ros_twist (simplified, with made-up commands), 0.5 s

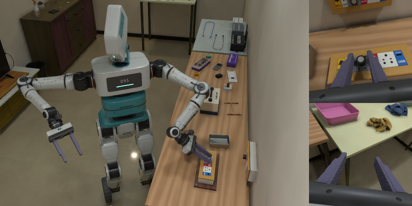R 476 -348 234, 79 29 -54, 35 -94 0, 70. L 555 373 78, 40 70 -59, 87 -50 0, 34. Base. Camera 1629 -242 1339, -78 22 -59, 28 96 -2

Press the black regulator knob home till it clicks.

right_twist: {linear: {x: 0.000, y: 0.000, z: 0.000}, angular: {x: 0.00, y: 0.00, z: 0.00}}
right_gripper: {position: 0.070}
left_twist: {linear: {x: -0.003, y: -0.007, z: 0.040}, angular: {x: 0.00, y: 0.00, z: 0.00}}
left_gripper: {position: 0.034}
cmd_vel: {linear: {x: 0.000, y: 0.000}, angular: {z: 0.000}}
